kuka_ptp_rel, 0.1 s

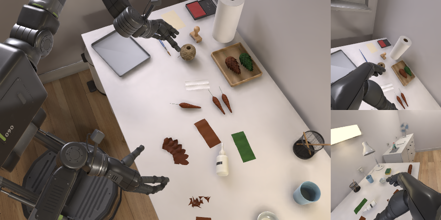R joints 91 30 -91 124 -155 81 -25, 495 22 323, 46 70 -55, 83 -56 -1, 96, tips 15 -12 123, 21 106 124, 4 106 125, -13 107 122, -28 104 102. L joints 4 111 -6 131 -121 79 8, 401 479 312, 78 7 -62, 37 -85 37, 96, tips 15 12 123, 21 -106 124, 4 -105 125, -13 -106 122, -28 -104 102. Torso joints 292. Camera 624 -231 1165, -16 45 -88, 93 36 1

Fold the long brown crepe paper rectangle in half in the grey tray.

L: GRIP(78.0)
L: SET_index({index_x -2.2, index_y 0.0, index_z 0.0})
L: SET_middle({middle_x 1.0, middle_y 23.4, middle_z -21.0})
L: SET_ring({ring_x 1.0, ring_y 32.5, ring_z -14.0})
L: SET_little({little_x 2.0, little_y 29.0, little_z 2.0})
